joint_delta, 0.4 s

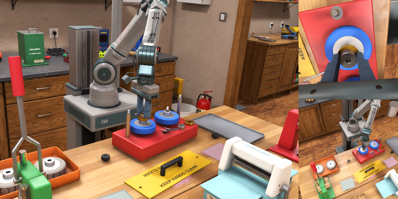R joints -55 33 -81 123 39 57 42, 440 -60 142, 0 0 -100, -100 -2 0, 31. Torso joints 541. Base. Camera 1319 -788 599, -72 61 -33, 63 77 7

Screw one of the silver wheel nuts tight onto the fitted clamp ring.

R485621415503612588906470 T501 B500500500
